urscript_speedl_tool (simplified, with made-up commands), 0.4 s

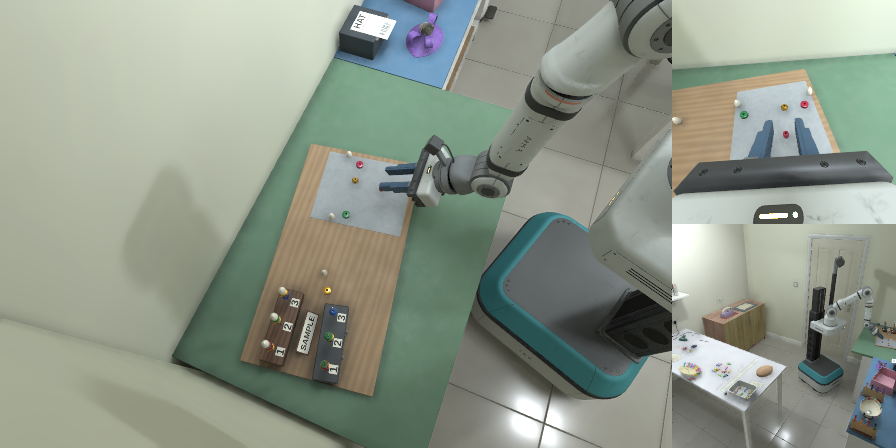R 72 829 455, -77 56 29, 35 0 94, 30. Camera 900, -4 92 39, 100 5 0

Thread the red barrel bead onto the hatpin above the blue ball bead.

speedl(in_tool([-0.036, -0.001, 0.058, 0.00, 0.00, 0.00]), a=5)
rq_move(187)
